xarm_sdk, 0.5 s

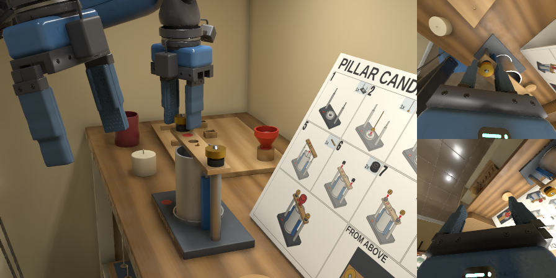R 342 -326 1082, 23 -10 -97, 49 87 3, 94. L 468 -9 1002, 0 0 -100, 67 -74 0, 40. Base. Camera 395 -861 1254, 13 94 -32, 99 -14 0
right.set_servo_cartesian([342.4, -326.5, 1082.2, 178.3, 14.2, 150.2])
right.set_gripper_position(850)
left.set_servo_cartesian([468.1, -8.6, 1002.5, 179.9, 0.1, 42.4])
left.set_gripper_position(358)
base.move(0.0, 0.0, 0.0)

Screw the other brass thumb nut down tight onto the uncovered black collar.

right.set_servo_cartesian([342.4, -326.4, 1082.2, 178.3, 14.2, 150.2])
left.set_servo_cartesian([468.1, -8.3, 1002.9, 179.9, 0.1, 110.8])
base.move(0.1, 0.0, 0.0)
